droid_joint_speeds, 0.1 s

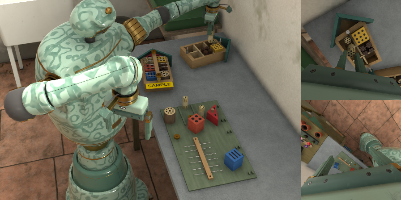R joints 148 41 -113 86 -103 135 -113, 440 -261 456, -1 0 -100, -96 -26 1, 110. L joints 144 113 -109 62 109 -130 9, 155 778 142, 0 0 -100, 24 -97 0, 24. Torso joints 348. Base. Camera 953 -845 1262, -44 60 -67, 81 58 -2

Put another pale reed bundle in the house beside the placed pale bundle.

[0.00, 0.00, 0.00, 0.00, 0.00, 0.00, 0.00, 0.00, 0.00, 0.01, -0.02, -0.02, -0.02, 0.04, -0.04, 0.82, 0.000, 0.000, 0.000, 0.00]
